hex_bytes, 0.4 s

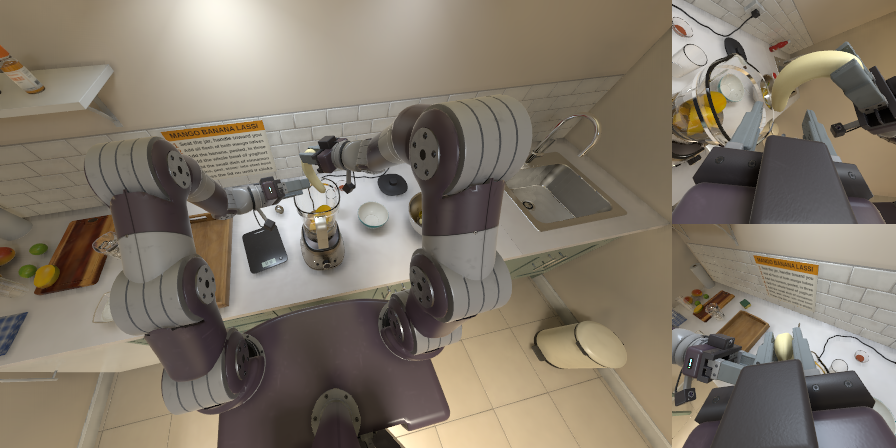R -78 425 520, -72 43 55, 61 1 79, 25. L -104 507 469, 83 25 50, 45 -82 -35, 58. Base. Head -12 56. Camera 1854, 0 83 55, 100 0 0

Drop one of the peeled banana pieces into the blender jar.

8047F9809800800800C0E8037FA7F680080080061A8007F98008177E7
